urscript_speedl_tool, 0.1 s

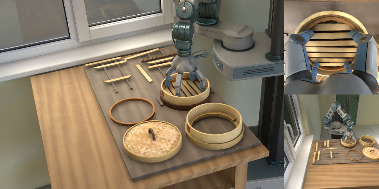R 105 980 1561, 0 100 0, -45 0 -89, 142, tips 0 -81 158, 81 0 158, 0 80 158, -81 0 158. Base. Camera 1045, -4 54 84, 100 8 0

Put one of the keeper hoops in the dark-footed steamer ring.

speedl(in_tool([0.000, 0.000, 0.000, 0.00, 0.00, 0.00]), a=5)
rq_move(0)
set_thumb([0.000, 0.150, 0.050])
set_index([-0.170, 0.000, 0.069])
set_middle([0.000, -0.170, 0.070])
set_ring([0.140, 0.000, 0.050])
set_base([0.000, 0.000, 0.00])
